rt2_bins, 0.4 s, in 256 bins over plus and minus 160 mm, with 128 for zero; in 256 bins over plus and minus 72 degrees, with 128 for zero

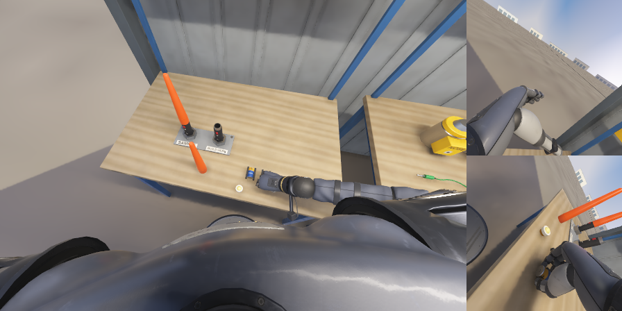R 302 -180 18, 27 -10 -96, 35 94 0, 13, tips 15 28 124, 15 67 126, 6 43 74, -10 40 66, -22 39 60. L 423 455 610, 93 -15 -34, -17 -98 -3, 96, tips 15 12 123, 21 -106 124, 4 -106 125, -13 -107 122, -28 -104 102. Base. Head -8 64. Camera 112 -9 747, 44 -6 -90, -14 -99 0

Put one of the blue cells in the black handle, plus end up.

0 128 128 128 128 128 128 255 129 140 124 129 115 124 128 128 126 128 128 125 128 128 127 128 128 128 128 128 128 0 128 128 128 128 128 128 128 128 128 128 128 128 128 128 128 128 128 128 128 128
